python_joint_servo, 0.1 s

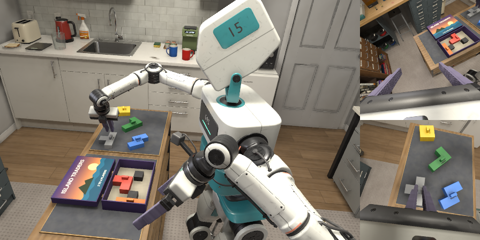R joints 98 42 -107 78 -99 100 137, 521 -396 93, -10 -43 -90, -97 23 0, 15. L joints 58 93 -19 131 -74 83 8, 386 313 301, 54 -24 -81, -55 -83 -13, 128. Torso joints 378. Base. Camera 441 796 854, -20 -83 -51, -98 20 5
right.servo_j([1.716, 0.734, -1.863, 1.357, -1.729, 1.744, 2.398])
right.gripper.move(0.015)
left.servo_j([1.005, 1.624, -0.325, 2.284, -1.293, 1.453, 0.136])
left.gripper.move(0.128)
torso.move(0.378)
base.move(0.000, 0.000, 0.000)

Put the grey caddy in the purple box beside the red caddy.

right.servo_j([1.714, 0.738, -1.862, 1.361, -1.729, 1.739, 2.400])
